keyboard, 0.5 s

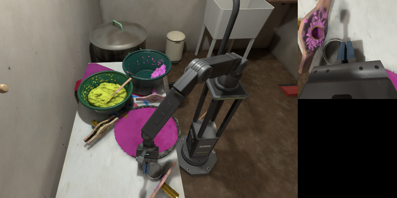R -5 814 298, -7 77 -64, -99 0 11, 3. Camera 1599, 1 75 66, 100 -1 0

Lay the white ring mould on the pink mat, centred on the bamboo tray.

> a5 r44 s2 k1 e1 x3
